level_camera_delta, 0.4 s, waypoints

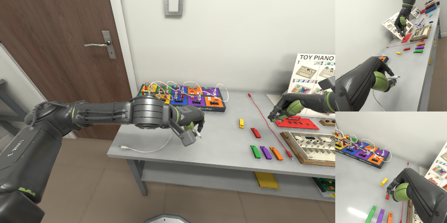R 387 328 332, -36 93 4, 11 0 99, 0, tips 13 39 124, 18 50 125, 6 43 73, -10 40 65, -21 39 58. L 100 350 281, 30 95 8, -73 28 -62, 0, tips 15 -37 124, 16 -59 125, 7 -45 64, -10 -42 57, -22 -41 52. Base. Head 6 42. Camera 464, 0 67 74, 100 0 0

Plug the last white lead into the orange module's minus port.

R500501500500500500501t501504499i500501500m500500500r500500500l500500500 L443486516532540521500t501494499i501505498m500500500r500500500l501500499 B500500500
